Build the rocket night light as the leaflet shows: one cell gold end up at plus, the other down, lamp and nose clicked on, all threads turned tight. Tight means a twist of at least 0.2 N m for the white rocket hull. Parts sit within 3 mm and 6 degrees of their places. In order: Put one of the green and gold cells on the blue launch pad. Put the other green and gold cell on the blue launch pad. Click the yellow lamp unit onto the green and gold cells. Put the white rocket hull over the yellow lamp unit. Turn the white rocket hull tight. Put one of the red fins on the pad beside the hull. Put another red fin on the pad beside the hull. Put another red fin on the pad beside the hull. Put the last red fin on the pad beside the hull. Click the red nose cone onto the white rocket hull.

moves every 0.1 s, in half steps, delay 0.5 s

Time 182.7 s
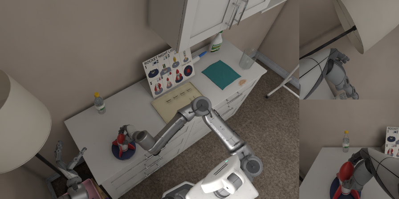C556 R465791374452587489478500598048t513518634i526582636m507583635r489547560e572739398 L411745342522484596597503478104t509510633i525388635m507387635r489387631e470722226

Rt499492500i499509499m500509499r500499505
Rt499494500i499507500m499508500r500499506
Rm499503500r500499506
R504496498t500499500r500498505
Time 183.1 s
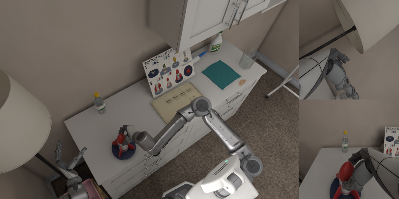C556 R465791374452587491480499598053t513516634i526584636m508585636r489547560e572739398 L411745342522484596597503478104t509510633i525388635m507387635r489387631e470722226

R506488499t500501500r500498504
R508476501
R514458501
R518442502
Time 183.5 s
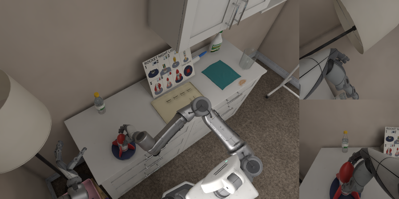C556 R465791374452587491480499598068t512509634i526592635m507593635r489546565e572739398 L411745342522484596597503478104t509510633i525388635m507387635r489387631e470722226

R520432502e518462496
R521428504e519460494
R521428504e519462494
R521428504e519466494
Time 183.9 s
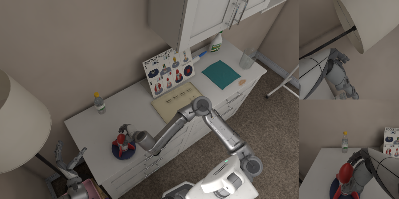C556 R466789374452587491480499598069t512508634i525593636m507594636r489543571e573738398 L411745342522484596597503478104t509510633i525388635m507387635r489387631e470722226

R520430502e517466492
R518434502
R514448503
R512464501
